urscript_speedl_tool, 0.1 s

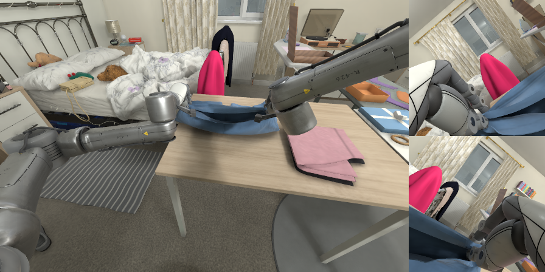R 253 331 551, 10 81 58, 13 -59 80, 0, tips 18 45 133, 26 54 136, 7 55 134, -11 51 132. L -73 333 604, 10 81 58, -14 59 -80, 0, tips 16 -38 135, 26 -55 136, 4 -55 137, -11 -51 132. Base. Camera 1257, 0 65 76, 100 0 0

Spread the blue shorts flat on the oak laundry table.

speedl(in_tool([-0.005, -0.154, 0.024, 0.30, -0.04, -0.03]), a=5) # right
rq_move(255) # right
set_thumb([0.000, 0.000, 0.000]) # right
set_index([0.000, 0.000, 0.000]) # right
set_middle([0.000, 0.000, 0.000]) # right
set_ring([0.000, 0.000, 0.000]) # right
speedl(in_tool([0.007, 0.159, 0.026, -0.31, 0.02, -0.02]), a=5) # left
rq_move(255) # left
set_thumb([0.000, 0.000, 0.000]) # left
set_index([0.000, 0.000, 0.000]) # left
set_middle([0.000, 0.000, 0.000]) # left
set_ring([0.000, 0.000, 0.000]) # left
set_base([0.000, 0.000, 0.00])
